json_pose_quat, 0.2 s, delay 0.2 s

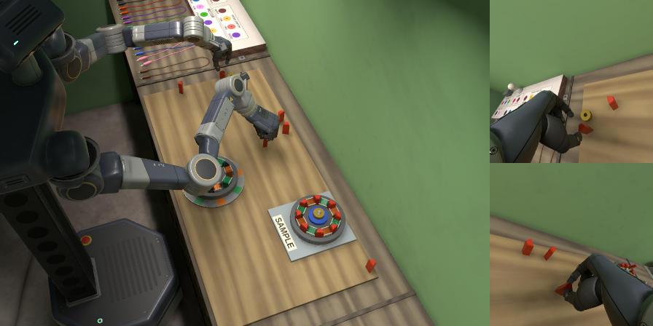R 636 -25 867, 0 -1 -100, 87 -49 0, 1, tips 15 35 124, 16 59 125, 7 43 71, -10 40 62, -21 39 56. L 606 330 895, 0 -1 -100, -86 -51 0, 19, tips 15 -23 125, 15 -71 126, 6 -43 74, -10 -40 66, -22 -39 60. Base. Camera 221 -947 2011, 22 58 -79, 94 -34 0
{"right": {"position": [0.636, -0.025, 0.867], "rotation": [0.001, 0.865, 0.503, -0.003], "gripper": 0.001, "thumb": [0.015, 0.035, 0.124], "index": [0.016, 0.059, 0.125], "middle": [0.007, 0.043, 0.071], "ring": [-0.010, 0.040, 0.062], "little": [-0.021, 0.039, 0.056]}, "left": {"position": [0.606, 0.330, 0.895], "rotation": [0.003, 0.870, -0.493, 0.001], "gripper": 0.019, "thumb": [0.015, -0.023, 0.125], "index": [0.015, -0.071, 0.126], "middle": [0.006, -0.043, 0.074], "ring": [-0.010, -0.040, 0.066], "little": [-0.022, -0.039, 0.060]}, "base": [0.000, 0.000, 0.000]}

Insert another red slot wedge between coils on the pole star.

{"right": {"position": [0.582, -0.056, 0.911], "rotation": [-0.001, 0.758, 0.652, -0.001], "gripper": 0.000, "thumb": [0.016, 0.046, 0.120], "index": [0.018, 0.047, 0.121], "middle": [0.007, 0.043, 0.066], "ring": [-0.010, 0.041, 0.058], "little": [-0.021, 0.040, 0.053]}, "left": {"thumb": [0.015, -0.022, 0.125], "ring": [-0.010, -0.041, 0.066], "little": [-0.021, -0.040, 0.059]}}
